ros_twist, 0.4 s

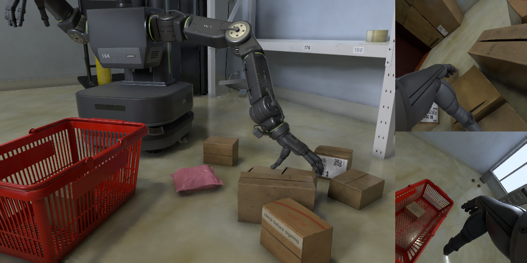R 543 10 515, 0 0 -100, 100 0 0, 81, tips 13 -10 103, 18 89 104, 3 90 105, -11 90 102, -24 88 86. L 372 716 86, 0 4 -100, -20 -98 -4, 81, tips 12 26 94, 17 -104 94, 4 -106 95, -11 -106 92, -24 -100 76. Camera 1260 734 483, -90 -32 -30, -33 94 -2

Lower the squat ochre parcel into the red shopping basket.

right_twist: {linear: {x: 0.000, y: 0.000, z: 0.000}, angular: {x: 0.00, y: 0.00, z: 0.00}}
right_gripper: {position: 0.081}
right_thumb: {thumb_x: 0.000, thumb_y: 0.000, thumb_z: 0.000}
right_index: {index_x: 0.000, index_y: 0.000, index_z: 0.000}
right_middle: {middle_x: 0.000, middle_y: 0.000, middle_z: 0.000}
right_ring: {ring_x: 0.000, ring_y: 0.000, ring_z: 0.000}
right_little: {little_x: 0.000, little_y: 0.000, little_z: 0.000}
left_twist: {linear: {x: -0.001, y: 0.000, z: -0.036}, angular: {x: 0.00, y: 0.00, z: 0.00}}
left_gripper: {position: 0.081}
left_thumb: {thumb_x: 0.000, thumb_y: -0.002, thumb_z: 0.001}
left_index: {index_x: 0.000, index_y: 0.000, index_z: 0.000}
left_middle: {middle_x: 0.000, middle_y: 0.009, middle_z: 0.005}
left_ring: {ring_x: 0.000, ring_y: 0.000, ring_z: 0.000}
left_little: {little_x: 0.000, little_y: 0.000, little_z: 0.000}
